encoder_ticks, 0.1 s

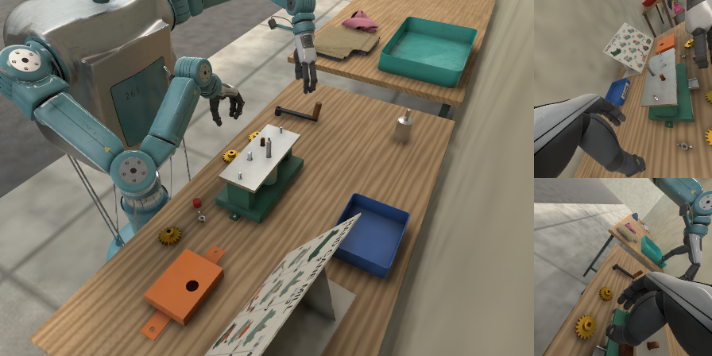R joints 60 4 -68 117 50 -84 17, 316 120 170, 0 1 -100, 22 98 1, 39, tips 15 20 124, 22 74 125, 4 74 125. L joints 104 80 -96 111 -78 55 162, 460 330 223, 0 0 -100, -70 71 0, 68, tips 15 -5 124, 21 -88 126, 4 -88 125. Torso joints 308. Base. Camera 851 -625 797, -34 64 -69, 88 48 1
2734,2096,1280,3376,2612,1088,2245,39,15,20,124,22,74,125,4,74,125,3231,2962,960,3313,1162,2671,3893,68,15,-5,124,21,-88,126,4,-88,125,308,0,0,2048

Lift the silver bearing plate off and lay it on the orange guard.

2729,2139,1324,3431,2605,1051,2322,39,15,19,124,22,73,125,4,74,125,3231,2961,960,3313,1161,2672,3893,68,15,-5,124,21,-88,126,4,-88,125,308,0,0,2048
